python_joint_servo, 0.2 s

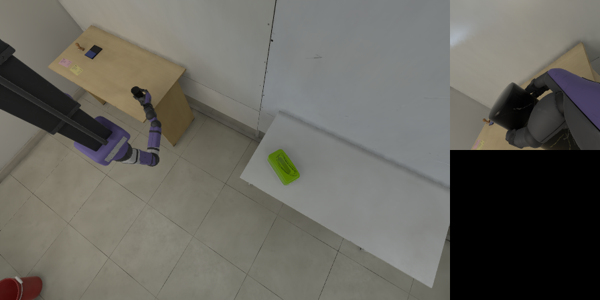R joints 62 5 104 -31 -19 103, 421 -420 182, 100 6 -1, 6 -99 -9, 59, tips 16 7 123, 23 80 123, 4 81 123, -8 29 64, -17 30 56. Torso joints 178. Base. Camera -729 -21 1440, 25 -25 -94, -85 -52 -8
arm.servo_j([1.091, 0.080, 1.814, -0.540, -0.339, 1.797])
arm.gripper.move(0.059)
arm.move_thumb(0.016, 0.007, 0.123)
arm.move_index(0.023, 0.080, 0.123)
arm.move_middle(0.004, 0.081, 0.123)
arm.move_ring(-0.008, 0.029, 0.064)
arm.move_little(-0.017, 0.030, 0.056)
torso.move(0.178)
base.move(0.000, 0.000, 0.000)

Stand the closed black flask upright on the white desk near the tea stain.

arm.servo_j([1.090, 0.077, 1.801, -0.536, -0.326, 1.789])
arm.gripper.move(0.044)
arm.move_thumb(0.020, 0.047, 0.113)
arm.move_index(0.021, 0.056, 0.119)
arm.move_middle(0.005, 0.061, 0.117)
arm.move_ring(-0.008, 0.029, 0.063)
arm.move_little(-0.016, 0.031, 0.057)
